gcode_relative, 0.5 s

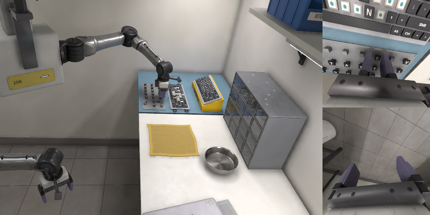R 561 -84 695, 0 0 -100, 0 -100 0, 94. L 282 661 788, 0 1 -100, 84 -54 0, 24. Camera 1301 -225 1591, -63 55 -55, 61 79 9

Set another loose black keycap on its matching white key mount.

T1 G91 G1 X-0.1 Y0.1 Z0.0
T2 G91 G1 X0.5 Y-7.0 Z-10.1
